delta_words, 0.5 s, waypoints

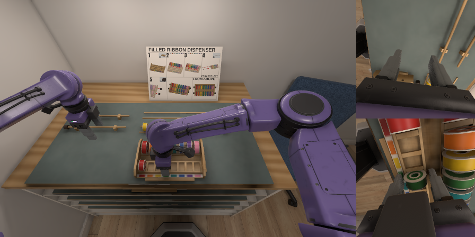R -47 544 237, 0 100 0, 0 0 100, 54. L -322 447 339, 1 100 0, 0 0 100, 57. Base. Camera 593, 0 75 66, 100 0 0

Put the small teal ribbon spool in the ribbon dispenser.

R right 43 up 66 away 33 open 3 B500500500
